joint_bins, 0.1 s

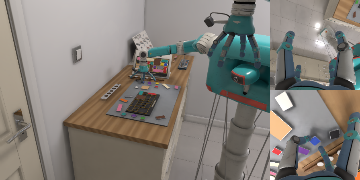R joints -47 57 41 71 -106 78 -86, 1 -777 31, 0 0 -100, -84 -54 1, 31, tips 0 -22 123, 96 0 108, 0 22 123, -96 0 109. L joints 123 29 -80 52 -60 109 -37, 480 58 501, 0 0 -100, 0 -100 0, 126, tips 0 73 123, 73 0 123, 0 -73 123, -73 0 123. Torso joints 547. Base. Camera 1136 318 695, -62 -65 -43, -73 69 2

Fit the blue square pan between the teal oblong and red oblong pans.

128 128 128 128 128 127 128 62 128 128 128 128 128 128 128 128 128 128 128 128 128 128 128 128 128 128 128 255 128 128 128 128 128 128 128 128 128 128 128 128 128 128 128 128
